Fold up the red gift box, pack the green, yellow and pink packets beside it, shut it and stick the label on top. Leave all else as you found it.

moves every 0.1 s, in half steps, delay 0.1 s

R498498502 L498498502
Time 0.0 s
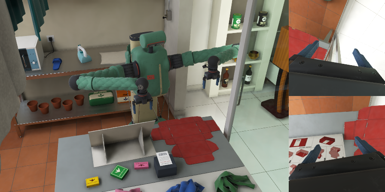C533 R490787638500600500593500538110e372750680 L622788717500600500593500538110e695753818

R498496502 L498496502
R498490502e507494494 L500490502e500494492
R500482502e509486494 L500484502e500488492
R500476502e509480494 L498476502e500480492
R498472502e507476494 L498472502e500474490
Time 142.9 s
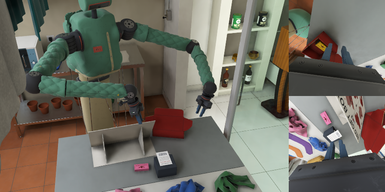C533 R489760573526596497512500599012e350681566 L589801645472596491550506414030e588725774

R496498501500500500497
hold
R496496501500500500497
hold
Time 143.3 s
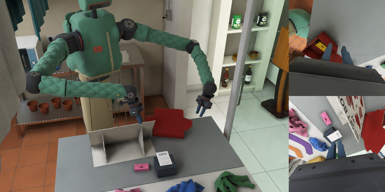C533 R488760573526597497512500599000e350681566 L589801645472596491550506414030e588725774

R497500486500496500540
R500510449500484500540
R500532418500474500540
R498566411500472500540e524544499
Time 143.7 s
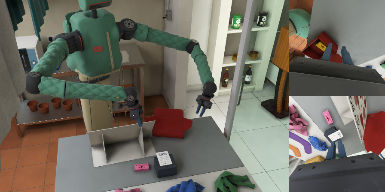C533 R489763564526597500502500600031e350684565 L589801645472596491550506414030e588725774

R498596427500476500534e531554500
R498612462498486500500e533562502
R498624488498492500500e533570503
R495626507e532572506
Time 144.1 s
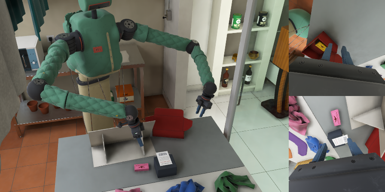C533 R489786554525597503489500599065e354695566 L589801645472596491550506414030e588726774

R496622511e535574509
R496626513e537574511
R496626511e537572513
R494614509e535568513
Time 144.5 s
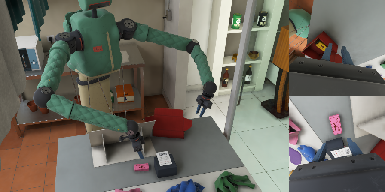C533 R489813556525597503489500599065e358709567 L589801645472596491550506414030e588725774

R497586507e533556514
R497544505e524536509
R496508503e517516505
hold
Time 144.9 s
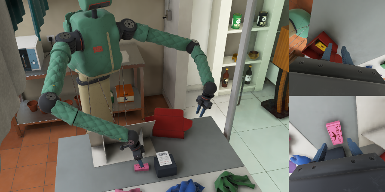C533 R489825557525597503489500599065e361715569 L589801645472596491550506414030e588725774

hold
R496512501500500498493
R496530501
R494540501500500500500
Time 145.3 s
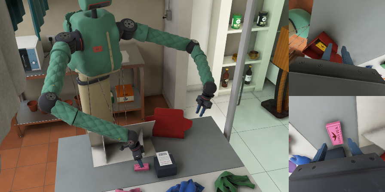C533 R488828557526597503489500599058e361717569 L589801645472596491550506414030e588725774

R496538501
R494536501
R494532501e524524507
R494518501
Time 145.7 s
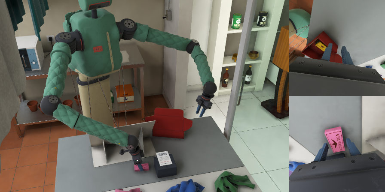C533 R488837557525597503489500599058e363722571 L589801645472596491550506414030e588725774

hold
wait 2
R498498500500500500497
hold
hold
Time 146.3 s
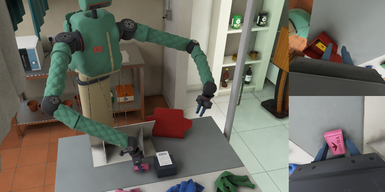C533 R487838557525597503489500599058e363722571 L589801645472596491550506414030e588725774

R498496500500500500497
hold
R496496501500500500497
hold
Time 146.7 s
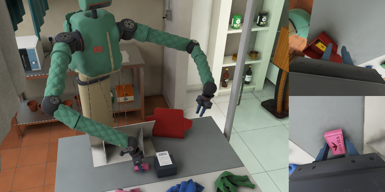C533 R488838557525597503489500599050e363722571 L589801645472596491550506414030e588725774

R498496500500500500497
hold
R498498502500500498497
hold
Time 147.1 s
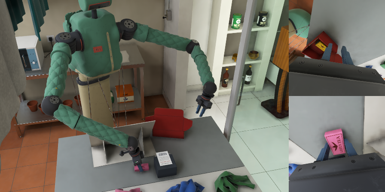C533 R488838557525597503489500599045e363722571 L589801645472596491550506414030e588725774

R496498501500500500497
hold
R496498501500500500497
R498494500500500500497
R498474500
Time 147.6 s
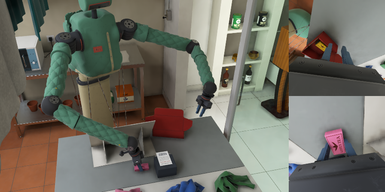C533 R487838557526597503489500599044e363722571 L589801645472596491550506414030e588725774

R498448500500500500497
R496432501
R496428503e503472493
R498432502e505470493
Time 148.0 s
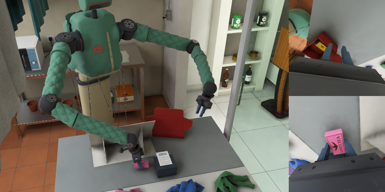C533 R487827557526597503489500599044e359716569 L589801645472596491550506414030e588725774

R498440500e507476494
R496464503
hold
hold
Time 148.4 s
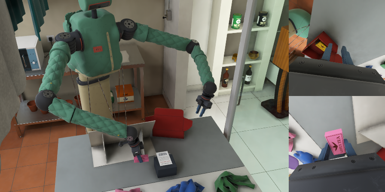C533 R487817557526597503489500599044e358711568 L589801645472596491550506414030e588725774

hold
R499454496
R501408494
R502374489e494444491
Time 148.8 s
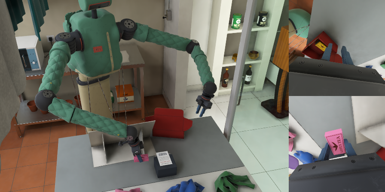C533 R488812556525597503489500599044e356707567 L589801644472596491550506414030e588725774

R498368492e500442492
R500362492500502500500e501444494
R502366498500504500500e503448495
R502366518500510500500e497442496
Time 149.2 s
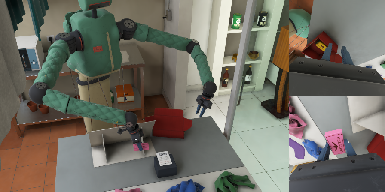C533 R488784554526597502490500599044e352693566 L589801645472596491550506414030e588725774

R499378547500520500500e500448498
R496402582500530500500e504454499 Le498506482
R493430609500538500500e512464500
R493456626502542500500e522476500
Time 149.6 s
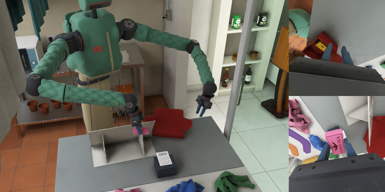C533 R489762567526597498507501600044e350681566 L589801645472596491550506414030e588725774

R495474629502544500500e535486499
R501488628502546500500e553492500
R506498631500546502500
R514506632500546500500
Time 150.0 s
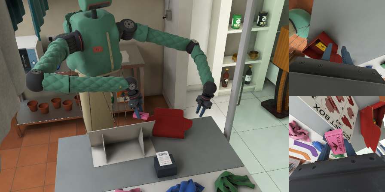C533 R489757594524597490539500592044e358678566 L589801645472596491550506414030e588726774

R522516630500546500500
R528526629502548500500
R533532626502546500500e632534518 Le496508482
R537538623502546500500e638538527 L496496501
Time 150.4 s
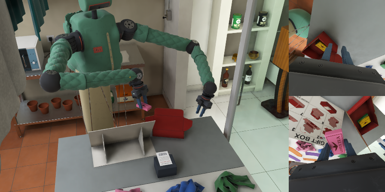C533 R494761621519597483567500574044e381683567 L589801645472596491550506414030e588726774

R539538623500546500500
R540544618500546500500
R541548614500548500500
R543566591500550498500e613572555
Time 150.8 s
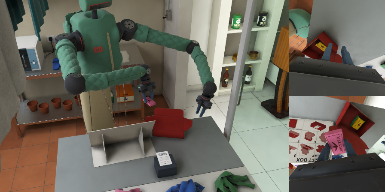C533 R504771646512597477588501548044e410693576 L589801645472596491550506414030e588726774

R546586568500552498500e597584558
R544600528502548498500e565586548
R540608496502542500500e538586537
R534606469500536500500e520580531
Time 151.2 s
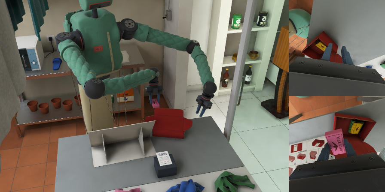C533 R514790657503597475599500514044e425710586 L589801645472596491550506414030e588726774

R533604461500532498500e511574526
R528596458500530498500e509566525
R523582465500524498500e509558525
R514544479500512498500e507534517
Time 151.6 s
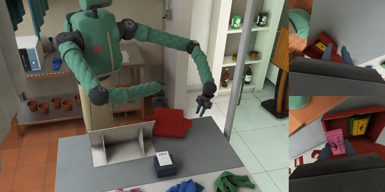C533 R521812649497597475600501490044e426723591 L589801645472596491550506414030e588726774

R502512491500504498500
hold
hold
R498528500
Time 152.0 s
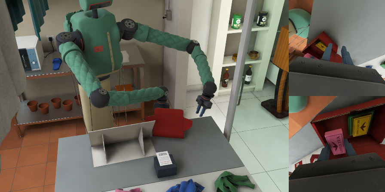C533 R522816648496597475599500486044e426724591 L589801645472596491550506414030e588725774

R498560502
R498582502500502500500e512550528
R500576500e512546528
R498560500e511538524
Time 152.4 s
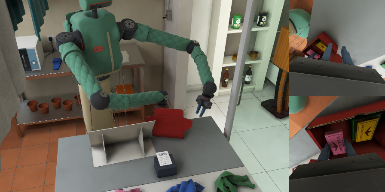C533 R523829648496597475599501485044e427733595 L589801645472596491550506414030e588725774

R496540503e510526518
R496518503e509514513
Re506510509
hold
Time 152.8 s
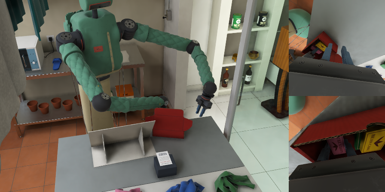C533 R523837648496597475599500486044e427736597 L589801645472596491550506414030e588725774

hold
R498494498500500500511 L498496500500500500520
hold
R498492500
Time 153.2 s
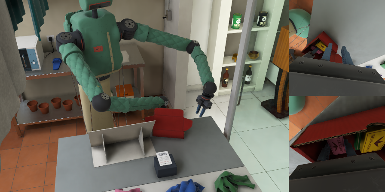C533 R523836648496597475599500486053e427736596 L589801645472596491550506414031e588726774

R498488502
R498458500
R496426501e504466487
R494402501500498500500e504450481 L496496501
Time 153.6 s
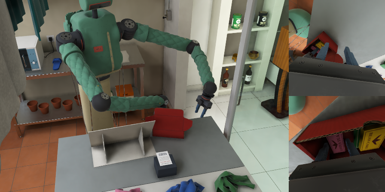C533 R523831648496597475599500486055e427732594 L589801645472596491550506414050e588725774

R489398504500494500500e502446479 L494494499500502502500
R465418509496474499500 L479484486496512513500
R440446514493454497500 L463470469493524526500
R422468518493440497500e465456466 L451462457491534535500
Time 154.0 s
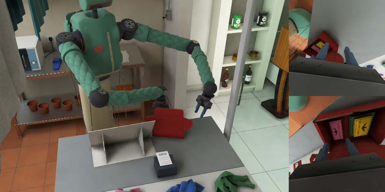C533 R518813649500596473600499498055e423720587 L586799643465593491545508411050e587727770

R418480519493438497500e463456467 L447456451489538539500
R420484518493440497500e466458472 L446456454490538541500
R420484520494438499500e462458471 L446456454490538543500
R424484515492438500500e462456473 L446458454492538540500
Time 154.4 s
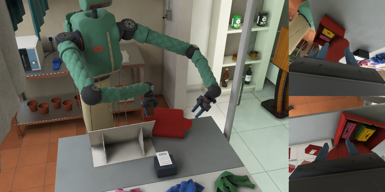C533 R502809653516595471591498542055e414710580 L576791633439579498516510402050e585732756

R427484504489438498500e460450473 L444462456491536538500
R441484471487440498500e454438473 L442480465493530534500
R456482435484442501500e445420468 L440504477493524526500
R471482406478442502500e441414471 L443528491497514515500
